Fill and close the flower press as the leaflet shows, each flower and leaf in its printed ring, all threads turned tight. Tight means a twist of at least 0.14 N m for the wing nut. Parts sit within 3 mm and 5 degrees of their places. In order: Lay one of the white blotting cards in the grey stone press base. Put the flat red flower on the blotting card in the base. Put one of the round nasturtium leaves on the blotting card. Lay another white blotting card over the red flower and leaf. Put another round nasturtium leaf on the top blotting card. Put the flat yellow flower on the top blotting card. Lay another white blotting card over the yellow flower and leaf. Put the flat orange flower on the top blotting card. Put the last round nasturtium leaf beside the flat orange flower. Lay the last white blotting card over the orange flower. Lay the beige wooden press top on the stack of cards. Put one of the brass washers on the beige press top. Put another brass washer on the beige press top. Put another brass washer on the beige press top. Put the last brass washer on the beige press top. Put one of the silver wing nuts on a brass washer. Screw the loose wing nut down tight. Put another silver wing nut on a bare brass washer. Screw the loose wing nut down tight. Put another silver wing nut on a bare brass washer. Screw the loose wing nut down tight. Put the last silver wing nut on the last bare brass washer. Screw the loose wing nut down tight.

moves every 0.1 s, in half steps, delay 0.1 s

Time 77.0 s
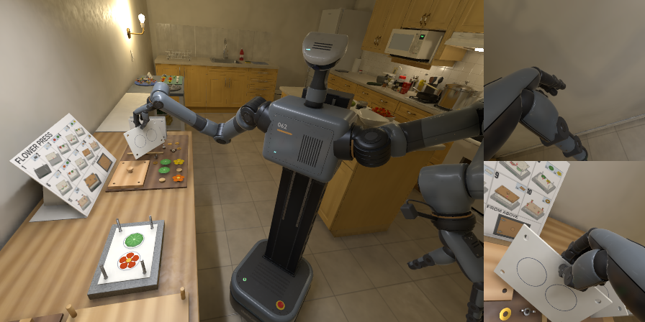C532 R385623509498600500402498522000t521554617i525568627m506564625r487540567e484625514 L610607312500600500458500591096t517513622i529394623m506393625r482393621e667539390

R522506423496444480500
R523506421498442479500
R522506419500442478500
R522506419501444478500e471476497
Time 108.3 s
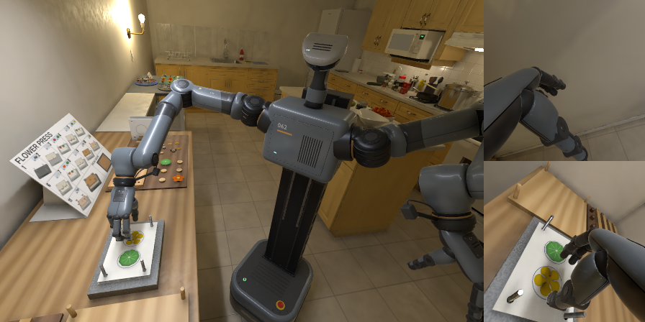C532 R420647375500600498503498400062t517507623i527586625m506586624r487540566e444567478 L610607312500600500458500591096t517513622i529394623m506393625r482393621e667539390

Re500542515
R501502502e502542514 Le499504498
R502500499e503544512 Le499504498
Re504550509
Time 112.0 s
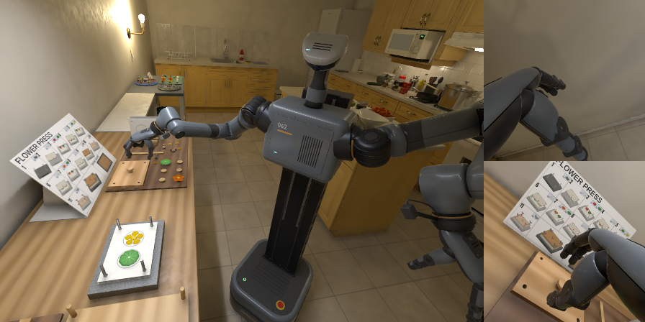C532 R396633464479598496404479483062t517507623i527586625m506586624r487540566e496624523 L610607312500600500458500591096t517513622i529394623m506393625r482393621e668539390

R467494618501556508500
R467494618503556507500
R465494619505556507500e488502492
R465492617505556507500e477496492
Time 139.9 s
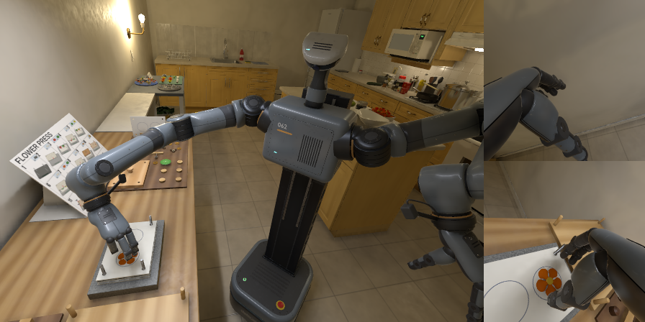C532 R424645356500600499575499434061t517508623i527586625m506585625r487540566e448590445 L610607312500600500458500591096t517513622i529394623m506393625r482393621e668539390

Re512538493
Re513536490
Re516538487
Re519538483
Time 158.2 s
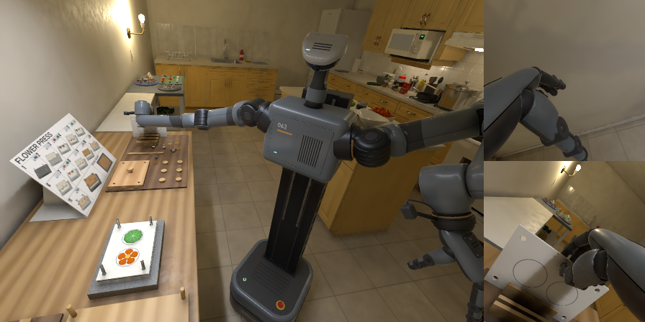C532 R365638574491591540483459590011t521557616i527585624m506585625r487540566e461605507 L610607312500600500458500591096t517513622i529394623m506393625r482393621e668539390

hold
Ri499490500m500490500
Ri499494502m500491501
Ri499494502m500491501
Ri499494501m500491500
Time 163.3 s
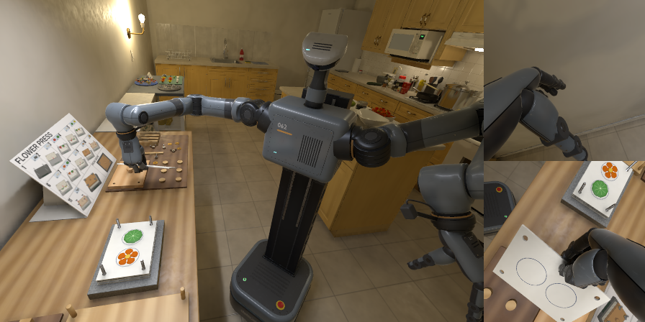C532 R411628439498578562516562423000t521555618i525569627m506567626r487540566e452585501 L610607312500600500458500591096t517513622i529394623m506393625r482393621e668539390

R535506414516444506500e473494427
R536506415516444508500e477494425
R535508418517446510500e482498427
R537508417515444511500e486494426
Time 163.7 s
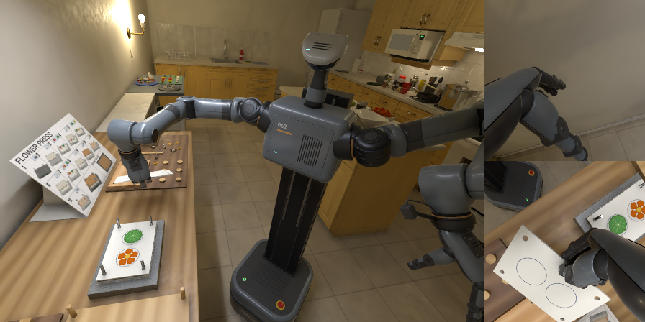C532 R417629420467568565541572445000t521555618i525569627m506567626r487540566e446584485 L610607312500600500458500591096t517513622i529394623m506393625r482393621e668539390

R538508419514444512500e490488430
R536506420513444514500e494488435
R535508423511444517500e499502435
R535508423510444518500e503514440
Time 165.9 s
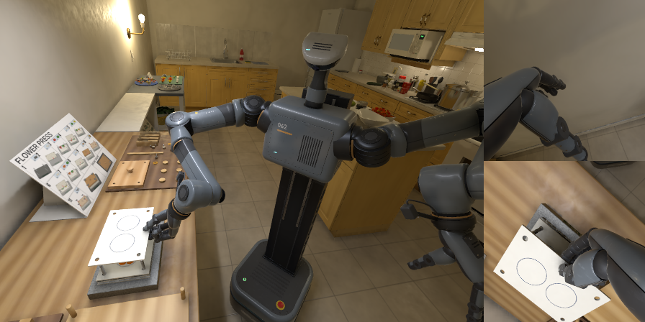C532 R437640367406531486529594519000t521555618i525569627m506567626r487540566e447590447 L610607312500600500458500591096t517513622i529394623m506393625r482393621e668539390

R502522499
R500514500
R498506501
hold
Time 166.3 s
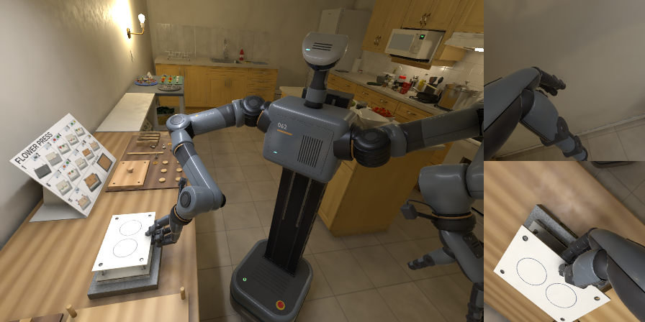C532 R437644367406531486528594519000t521555618i525569627m506567626r487540566e448592447 L610607312500600500458500591096t517513622i529394623m506393625r482393621e668539390

hold
hold
R500512500502498495500
R500522500502498488500
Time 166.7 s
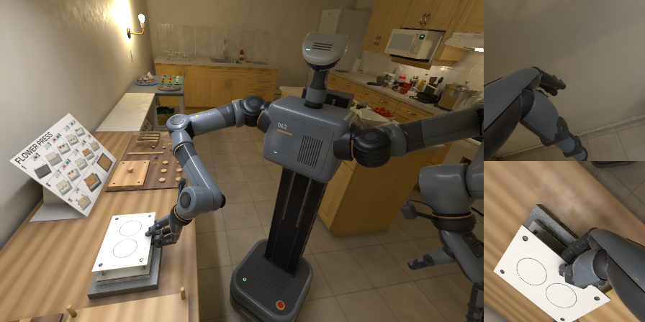C532 R437645367406532485529594519000t521555618i525569627m506567626r487540566e448592447 L610607312500600500458500591096t517513622i529394623m506393625r482393621e668539390

R498522501503500486500
R498514501503500486500
hold
R500502500501500497500
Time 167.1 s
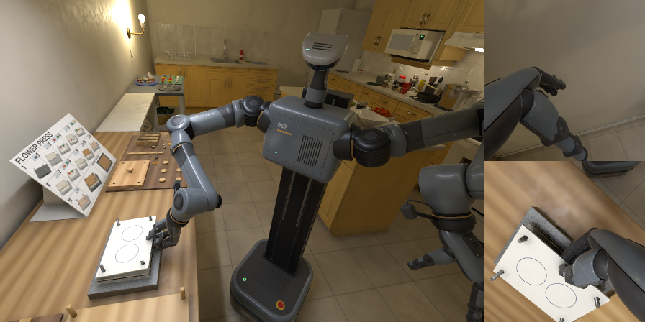C532 R437649367410541485538590521000t521555618i525569627m506567626r487540566e448593448 L610607312500600500458500591096t517513622i529394623m506393625r482393621e668539390

hold
hold
hold
R501498502500500496500t502509495i499491498m500494497
R501498502500502494500t501504498i500496499m500497499
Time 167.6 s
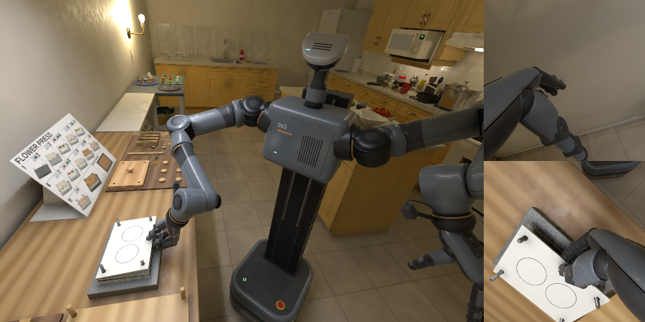C532 R437649367410541486538590521000t521555618i525569627m506567626r487540566e448593448 L610607312500600500458500591096t517513622i529394623m506393625r482393621e668539390

R501500502501502491500t500499500i500501500m500501500
R501500502502500488500i500501500m500501500
R501498502500500485500t499498500i500501500m500502500
R501500502499502483500t500498500i500502500m500502500
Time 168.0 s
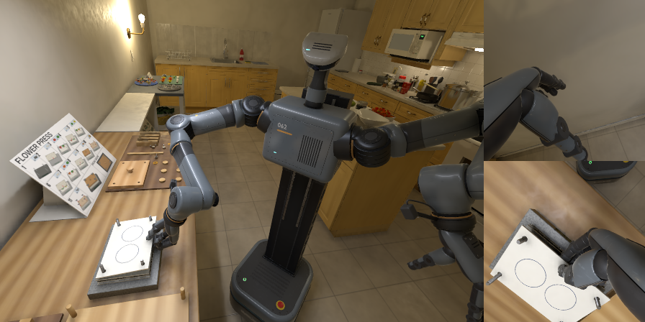C532 R437649367413547486544587522000t521554619i526571627m506568626r487540566e447592449 L610607312500600500458500591096t517513622i529394623m506393625r482393621e668539390

R503500501500502480500t500495500i500504499m500504499
R503500501501502476500t498482503i500502499m500504499
R500500500500502474500t497480504i500498499m500502499
R498500501500502474500t497483503i500496499
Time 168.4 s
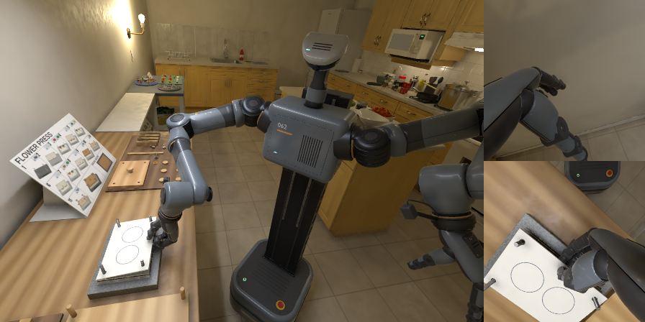C532 R438650368421560487557580521010t520546620i526574626m506572626r487540566e447591450 L610607312500600500458500591096t517513622i529394623m506393625r482393621e668539390

R499502503502502473500t498491502i500496499m500498499
R499502503501504471500t499495501i500497499m500496499
R501502502501504471500m500495500
R501502502500502470500t500498500m500495500
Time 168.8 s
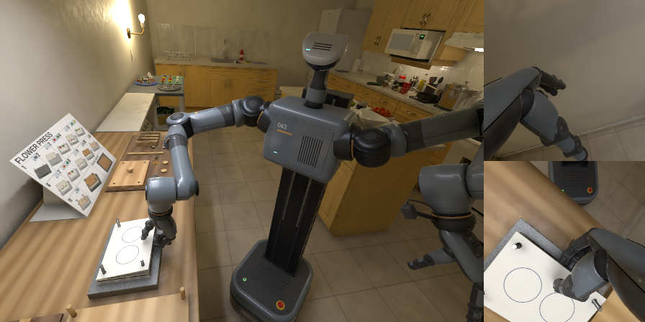C532 R438651368434574489572567520024t517529623i526570625m506571624r487540566e446591452 L610607312500600500458500591096t517513622i529394623m506393625r482393621e668539390

R500504500500502470500m500497500
R498502501501502471500i500498500
R498502501501502476500i500497500
R499502503500502480500
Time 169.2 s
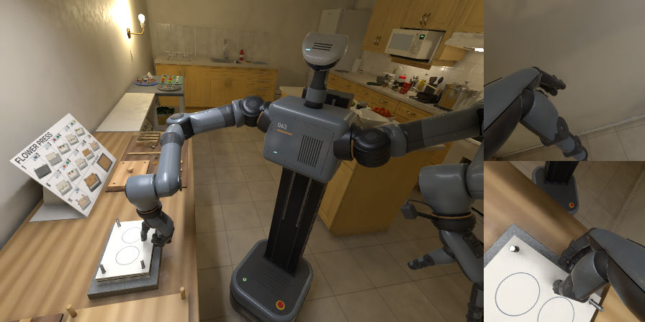C532 R439652368452587490585549519023t517528623i525569625m506566625r487540566e446592452 L610607312500600500458500591096t517513622i529394623m506393625r482393621e668539390

R501502502502502488500
hold
hold
R498470501t500496500i500504500m500504500
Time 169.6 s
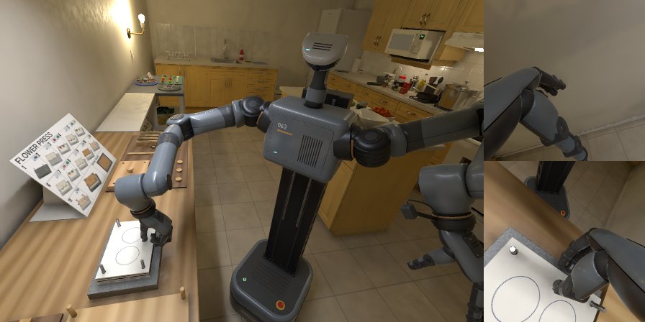C532 R439652369460591492589541518022t517527623i525566625m506566625r487540566e447592451 L610607312500600500458500591096t517513622i529394623m506393625r482393621e668539390

R496438506499502498500t500491500i501509500m500509500e491468510
R484420524498510496500t500489500i501511500m500511500
R470424547500518494500
R452450577501530491500
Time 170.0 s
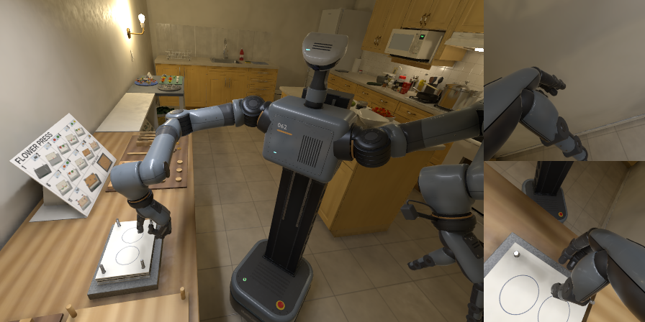C532 R438642371461592492590540515038t517520623i526575625m506574625r487540566e445587454 L610607312500600500458500591096t517513622i529394623m506393625r482393621e668539390

R439482597502540488500
R431502609501544487500
R429508610498544486500
R429510610498544486500e510466585
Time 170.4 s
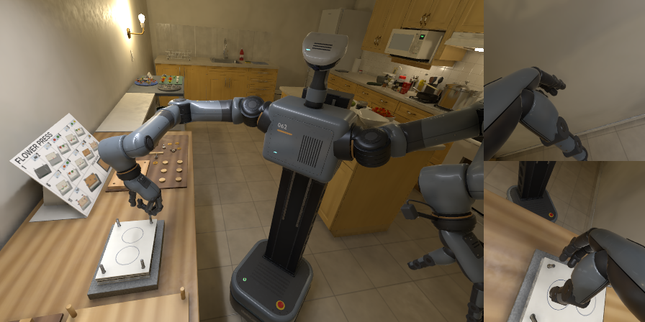C532 R426636390467595502594533491046t517516623i526578625m506578625r487540566e443582472 L610607312500600500458500591096t517513622i529394623m506393625r482393621e668539390

R431510609497544488500e512460575
R431508609495544489500
R432510611495544487500
R430510612495544487500
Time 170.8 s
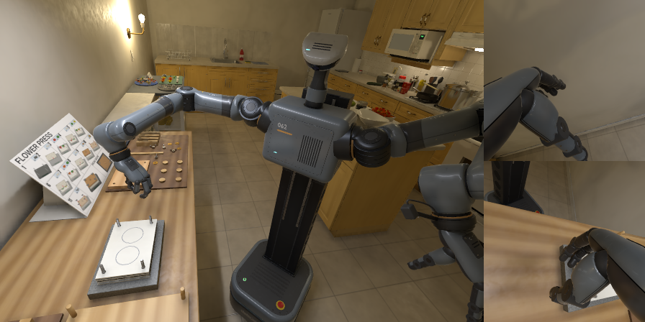C532 R412638414478597508588523460046t517516623i526578625m506578625r487540566e447574489 L610607312500600500458500591096t517513622i529394623m506393625r482393621e668539390

R430510612494544490500
R430510612492544490500
R431510614492544490500
R432510611492544490500
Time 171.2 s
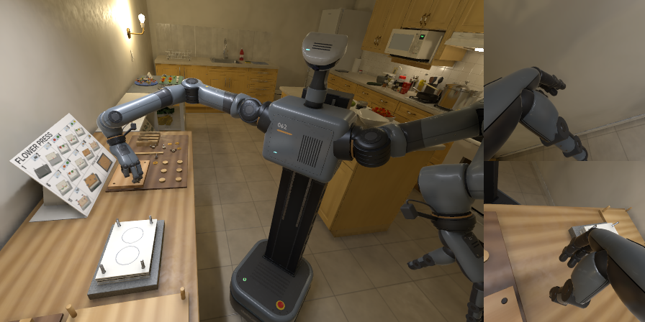C532 R397640438490599508572513432046t517516623i526578625m506578625r487540566e451568498 L610607312500600500458500591096t517513622i529394623m506393625r482393621e668539390

R433510613491544493500
R433512613491544493500
R436514605491540493500
R457528572494528496500e487540475
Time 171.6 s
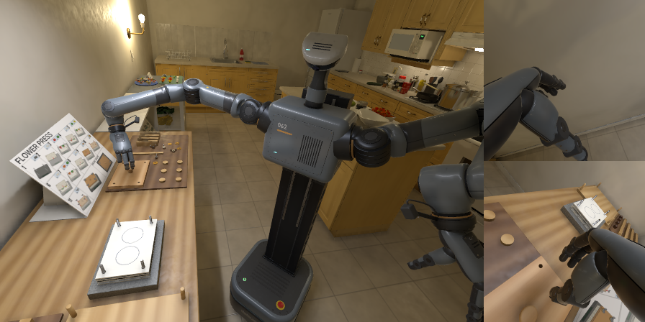C532 R383642462498600502546503411046t517516623i526578625m506578625r487540566e451571500 L610607312500600500458500591096t517513622i529394623m506393625r482393621e668539390

R478538540499516498500
R491526515500506500500
R497510503
hold
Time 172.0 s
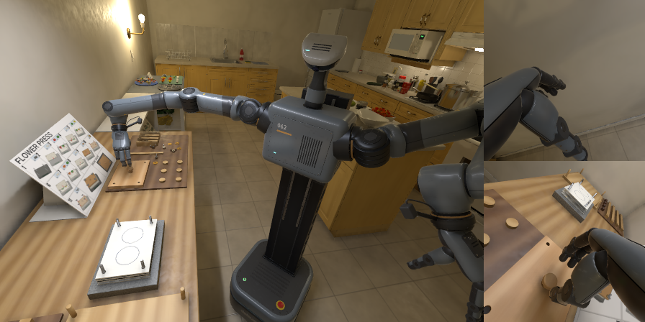C532 R376648473500600498533498406046t517516623i526578625m506578625r487540566e449579495 L609607312500600500458500591096t517513622i529394623m506393625r482393621e668540390

hold
hold
hold
R502516499502500499500
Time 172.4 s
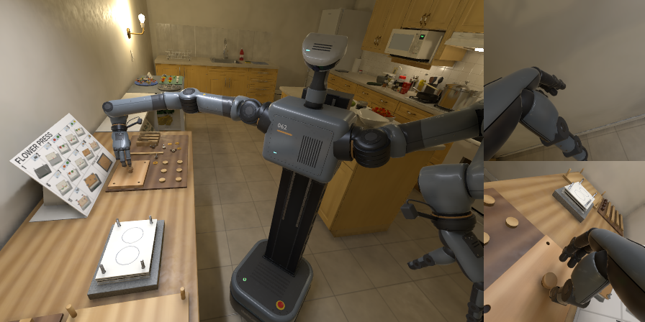C532 R376648473500600498533499406046t517516623i526578625m506578625r487540566e449579495 L610607312500600500458500591096t517513622i529394623m506393625r482393621e668540390

R504530498
R502536499
R500534500
R500530500
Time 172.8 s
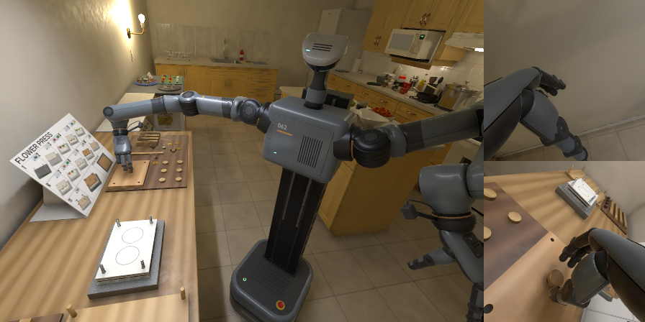C532 R377654473500600499533499406046t517516623i526578625m506578625r487540566e448582493 L610607312500600500458500591096t517513622i529394623m506393625r482393621e668540390

R500524500
R502514499
hold
hold
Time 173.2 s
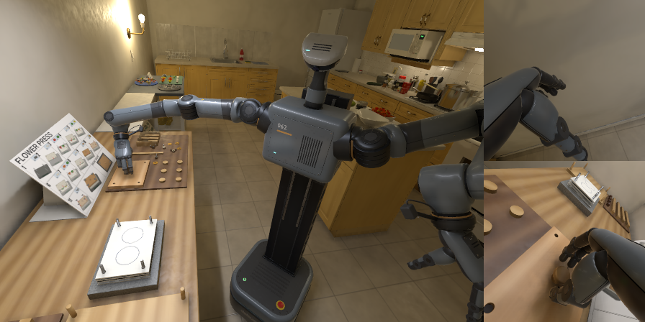C532 R377659473500600499533499406046t517516623i526578625m506578625r487540566e448585491 L610607312500600500458500591096t517513622i529394623m506393625r482393621e668540390

hold
Rt500503500i500497500m500497500
Rt500509500i499492500m500492500
Rt500512500i499488500m500488500
Rt500511500i499488500m500488500
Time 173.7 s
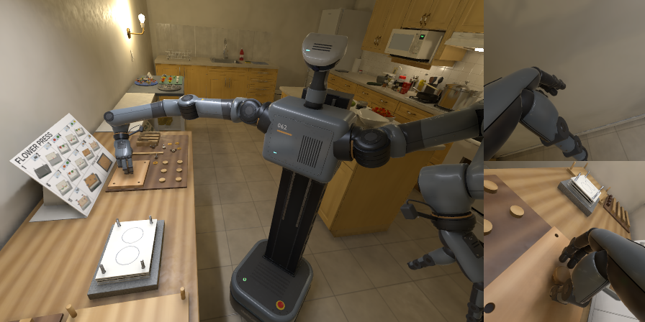C532 R377659473500600499533499406039t517519623i526575625m506575625r487540566e448585491 L610607312500600500458500591096t517513622i529394623m506393625r482393621e668540390

Rt500509500i499490500m500490500
R500500500t500496500i500499500m500498500
Rt501510497i500495498m500495497r500500499
Rt502524492i499489496m500490495r500500497
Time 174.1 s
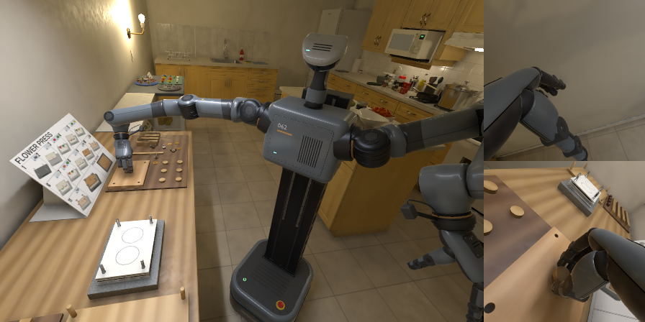C532 R377658473500600499533499406023t517525624i525565625m506565626r487540566e448585491 L610607312500600500458500591096t517513622i529394623m506393625r482393621e668540390

Rt504533487i499484494m500486493
Rr500500497
Rt504532488i499483494m500485494r500500497
Rt504531488r500500497
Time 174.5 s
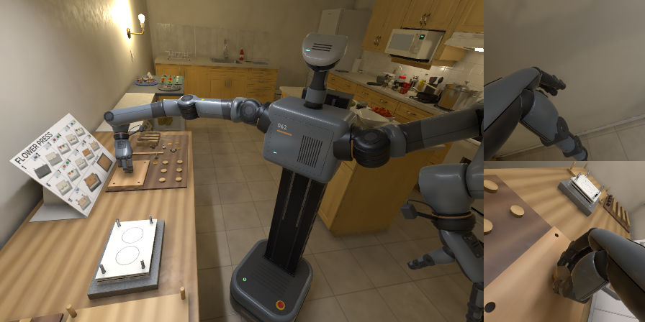C532 R377659473500600499533499406020t517528623i525565624m506564624r487540563e448585491 L610607312500600500458500591096t517513622i529394623m506393625r482393621e668540390

Rr500500497
hold
Rr500501497
R501496497
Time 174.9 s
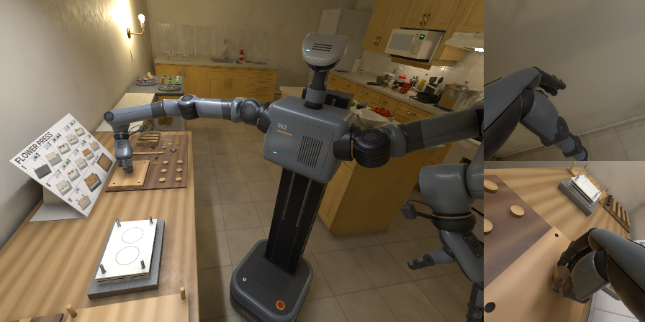C532 R377659473500600499533499406020t517528623i525565624m506564624r487541559e448585491 L610607312500600500458500591096t517513622i529394623m506393625r482393621e668540390

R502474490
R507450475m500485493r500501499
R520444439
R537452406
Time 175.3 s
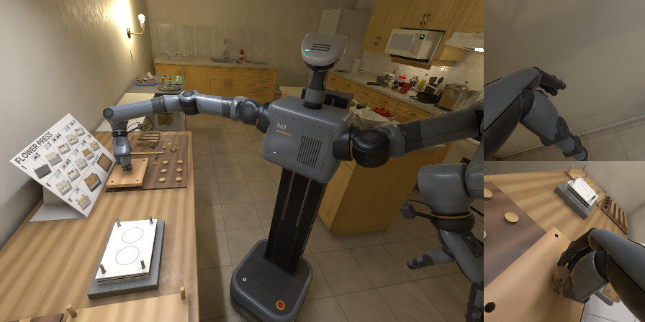C532 R377653469500600500533499406020t517528623i525565624m506564624r487542557e449581495 L609607312500600500458500591096t517513622i529394623m506393625r482393621e668540390

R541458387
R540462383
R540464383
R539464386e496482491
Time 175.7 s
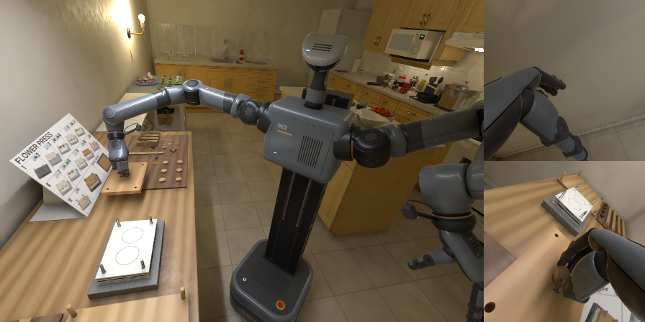C532 R386645445500600500533500406020t517528623i525565624m506564624r487542557e451571499 L610607312500600500458500591096t517513622i529394623m506393625r482393621e668540390

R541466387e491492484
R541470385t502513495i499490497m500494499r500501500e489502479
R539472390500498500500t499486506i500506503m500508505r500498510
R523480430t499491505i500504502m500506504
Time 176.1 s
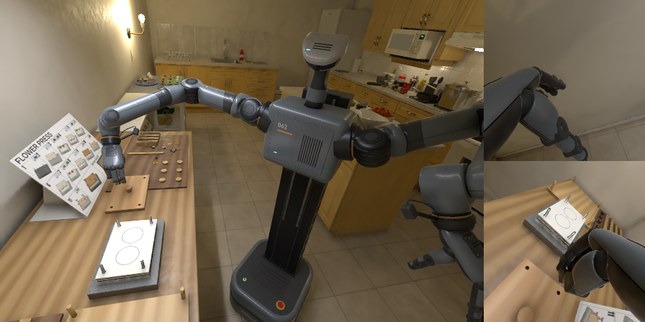C532 R395638421500600500533500406000t518546618i524556622m506551620r486543557e450569497 L610607312500600500458500591096t517513622i529394623m506393625r482393621e668539390

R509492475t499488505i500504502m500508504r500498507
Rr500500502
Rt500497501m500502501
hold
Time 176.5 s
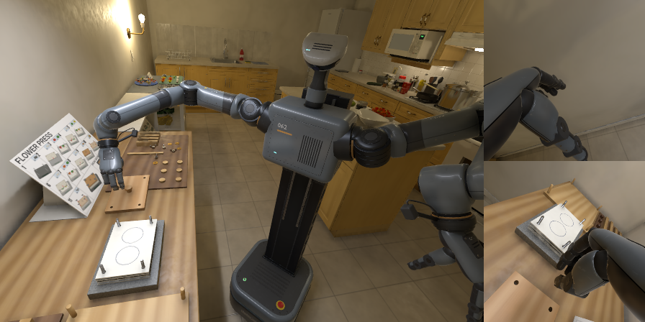C532 R397636415500600500534500406010t517534624i525560625m506560625r487540566e449570494 L610607312500600500458500591096t517513622i529394623m506393625r482393621e668539390

hold
R498482510
R492472527503500501500t500494500i501506500m500506500
R484498555505500502500t500488500i501511500m500512500
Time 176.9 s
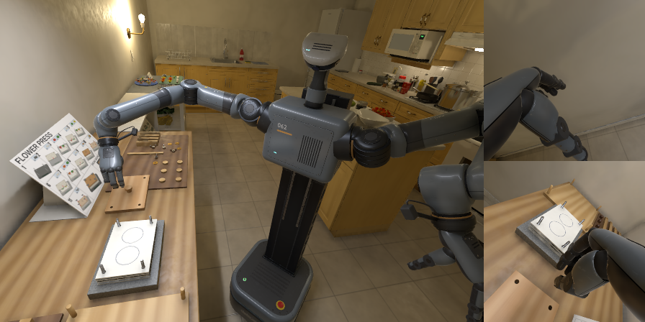C532 R396633416500600500534500406010t517534624i525561625m506560625r487540567e449569495 L610607312500600500458500591096t517513622i529394623m506393625r482393621e668540390

R477536579507502501500t500484500i501515500m500516500
R472556588507502501500t500487500i501512500m500512500
R473560581507500501500
R482554555504500500500
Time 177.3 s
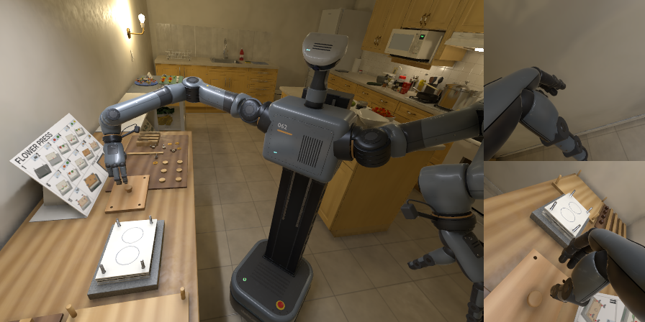C532 R391641432499600505533505406043t517517624i526577625m506577625r487540567e451568498 L610607312500600500458500591096t517513622i529394623m506393625r482393621e668539390

R492546527
R499526507
R501510502
hold
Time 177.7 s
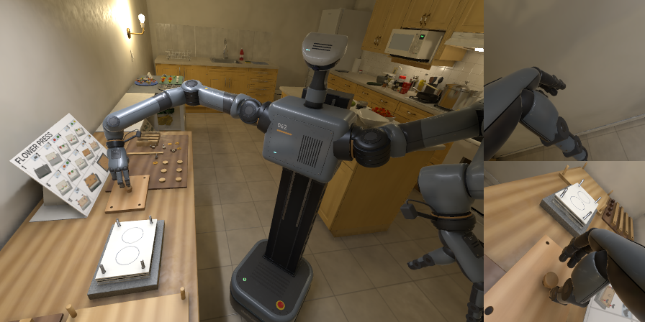C532 R389649438499600506533506406046t517516624i526578625m506578625r487540567e450571498 L610607312500600500458500591096t517513622i529394623m506393625r482393621e668539390

hold
hold
R500514500
R500528500
R500536500
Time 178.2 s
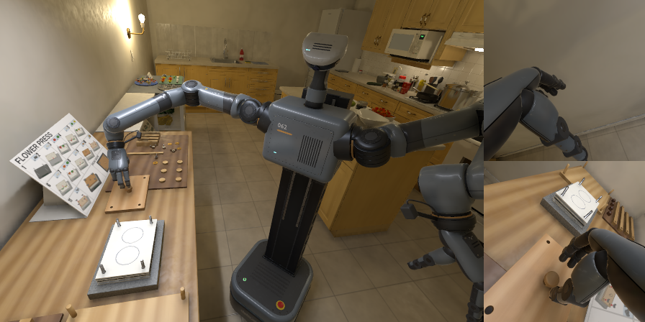C532 R389651438499600506533506406046t517516624i526578625m506578625r487540567e450571498 L610607312500600500458500591096t517513622i529394623m506393625r482393621e668539390

R500534500
R501530502
R501526502
R500514500
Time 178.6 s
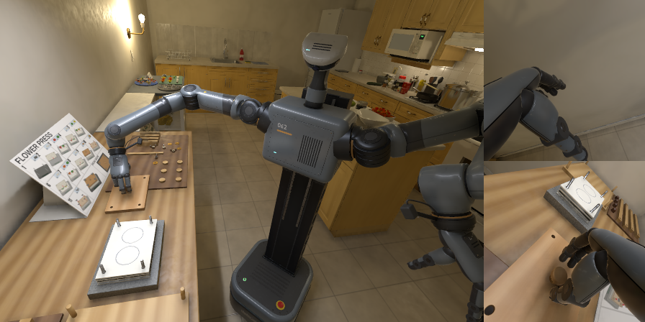C532 R389658438499600506533506406046t517516624i526578625m506578625r487540567e450575497 L610607312500600500458500591096t517513622i529394623m506393625r482393621e668539390

R502506499
hold
hold
Rt500504500i500497500m500497500
Rt500510500i499491500m500491500
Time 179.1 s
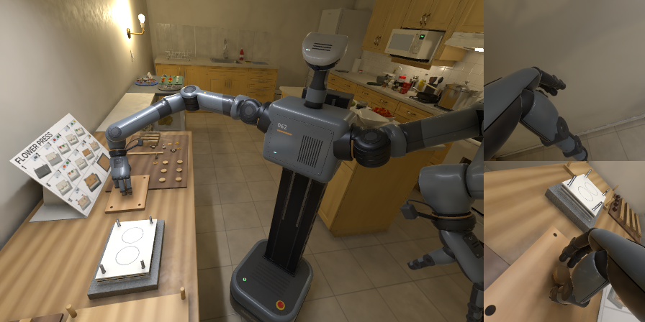C532 R389659438499600506533506406046t517516624i526578625m506578625r487540567e449577497 L610607312500600500458500591096t517513622i529394623m506393625r482393621e668539390

Rt500513500i499487500m500487500
Rt500512500i499487500m500487500
Rt500509500i499493500m500494500
Rt500500499i500497499m500499499
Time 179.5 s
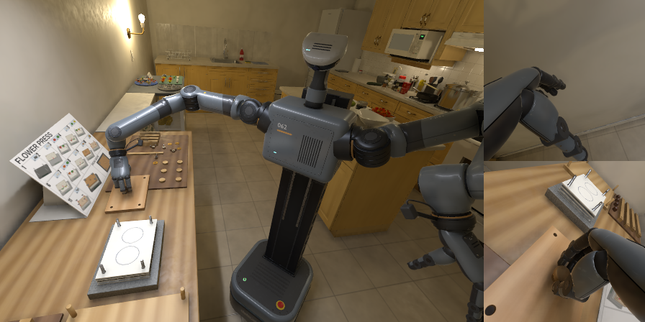C532 R389659438499600506533506406023t517526624i525566625m506566625r487540567e449577497 L610607312500600500458500591096t517513622i529394623m506393625r482393621e668539390

Rt501513496i499492497m500494497r500500499
Rt503525491i499486495m500488494r500500497
Rt504533487i499482494m500484493
Rr500500497
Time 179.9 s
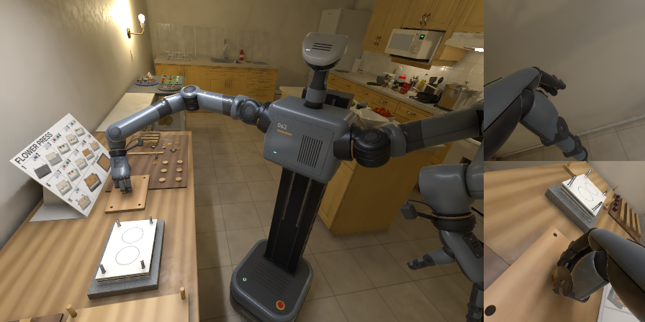C532 R389659438499600506533506406020t516527623i525565625m506564624r487540565e449577497 L610607312500600500458500591096t517513622i529394623m506393625r482393621e668539390

Rt504532487i498481494r500500497
Rr500500497
Rr500500497
hold
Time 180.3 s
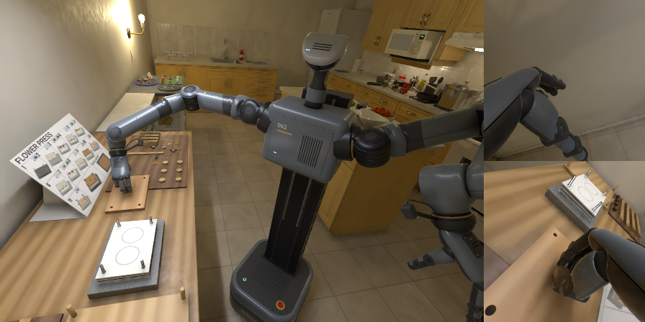C532 R389659438499600506533506406020t516528623i525565625m506564624r487540561e449577497 L610607312500600500458500591096t517513622i529394623m506393625r482393621e668539390

Rr500501497
R500494500
R499470498
R500442496t505532487i498481493m500484493r500501499
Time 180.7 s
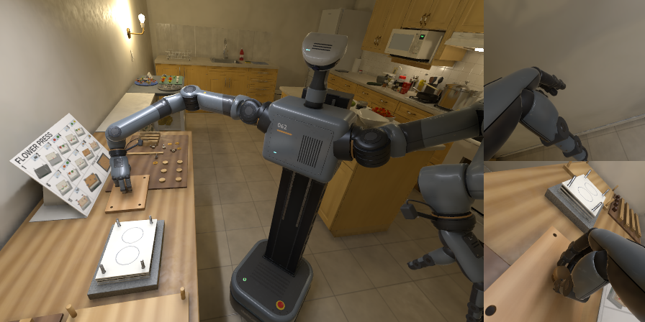C532 R390658438499600506533506406020t516528623i525565625m506564624r487541558e450576497 L610607312500600500458500591096t517513622i529394623m506393625r482393621e668540390

R507416480
R516406461498502501500
R524418433
R530438407497500499500e496488484
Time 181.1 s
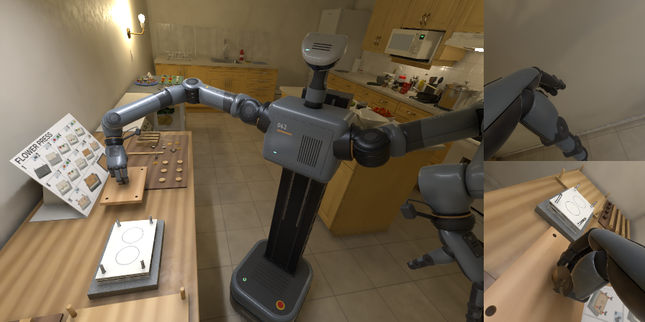C532 R391642432498600505532506405020t516528623i525565625m506564624r487542557e451569499 L610607312500600500458500591096t517513622i529394623m506393625r482393621e668539390

R534458390497500499500
R536466385496500500500
R540470383495502498500
R541466385
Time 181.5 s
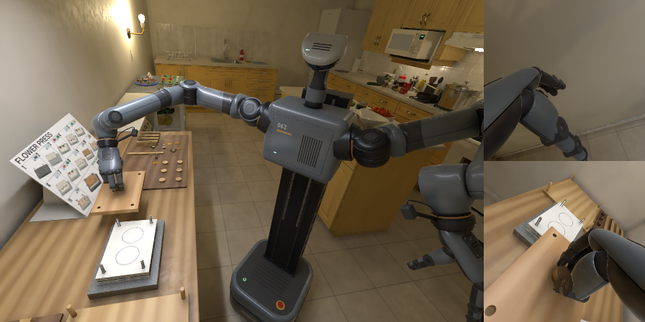C532 R399633409499600504532504405019t516528623i525565625m506564624r487542557e449570494 L609607312500600500458500591096t517513622i529394623m506393625r482393621e668539390

R541466385496500500500
R540470383496500500500
R537480387496502500500e485518435
R535492397496502500500
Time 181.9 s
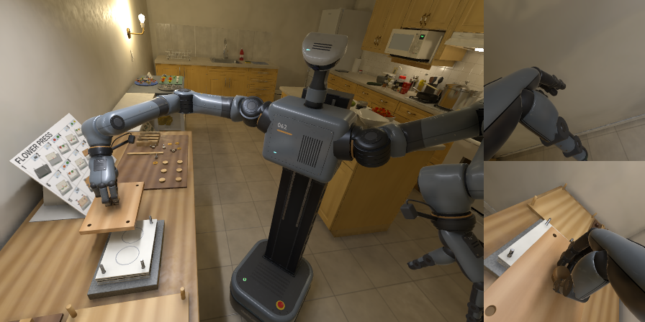C532 R407627384500600501531501405019t516528623i525565625m506564624r487542557e445576482 L610607312500600500458500591096t517513622i529394623m506393625r482393621e668539390

R522516434
R512538471
R502530495
R501510502498500501500
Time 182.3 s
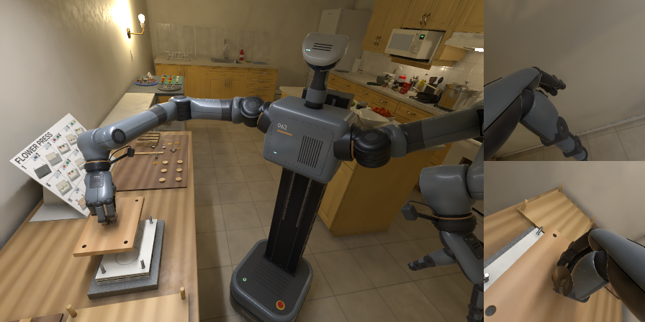C532 R411632371501600500530500405019t516528623i525565625m506564624r487542557e443580471 L610607312500600500458500591096t517513622i529394623m506393625r482393621e668539390

hold
R501498502
hold
hold
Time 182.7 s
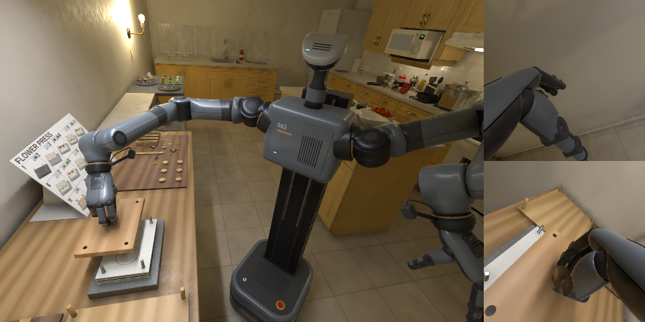C532 R411632372500600499530499405019t516528623i525565625m506564624r487542557e443581472 L610607312500600500458500591096t517513622i529394623m506393625r482393621e668539390

R518500492
R538502482497500499500
R548502475
R548502475497500499500
